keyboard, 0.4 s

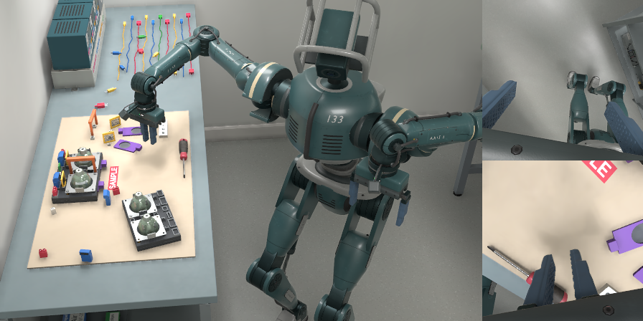R -308 1232 1702, 0 100 -1, -85 0 53, 20. L 308 1015 1116, 0 100 0, -80 0 60, 110. Base. Camera 1339, 0 61 79, 100 1 0

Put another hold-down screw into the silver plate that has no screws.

R> d11 f29 w103 q29
